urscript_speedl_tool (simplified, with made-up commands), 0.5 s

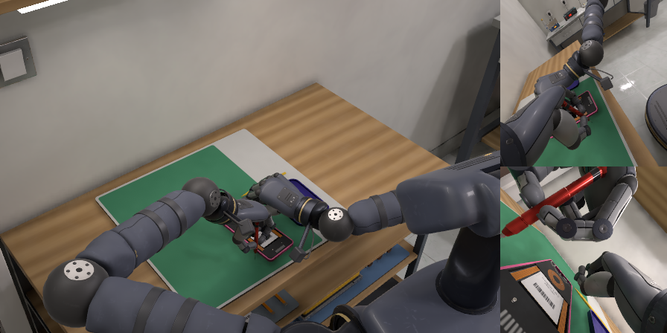R 25 960 978, -51 64 58, -65 -73 22, 0, tips 35 65 102, 21 42 64, 5 40 64, -10 38 59, -22 38 55. L 35 944 823, 11 99 -7, -73 4 -68, 0, tips 18 -37 106, 19 -57 107, 7 -44 67, -10 -41 60, -21 -41 54. Base. Camera 1796, 2 66 75, 100 -2 0

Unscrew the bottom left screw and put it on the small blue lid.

right: speedl(in_tool([0.000, 0.000, 0.000, 0.00, 0.00, 0.00]), a=5)
right: rq_move(255)
right: set_thumb([0.000, 0.000, 0.000])
right: set_index([0.000, 0.000, 0.000])
right: set_middle([0.000, 0.000, 0.000])
right: set_ring([0.000, 0.000, 0.000])
right: set_little([0.000, 0.000, 0.000])
left: speedl(in_tool([-0.002, 0.000, 0.006, -0.01, -0.01, 0.00]), a=5)
left: rq_move(255)
left: set_thumb([0.000, 0.000, 0.000])
left: set_index([0.000, 0.000, 0.000])
left: set_middle([0.000, 0.000, 0.000])
left: set_ring([0.000, 0.000, 0.000])
left: set_little([0.000, 0.000, 0.000])
set_base([0.000, 0.000, 0.000])
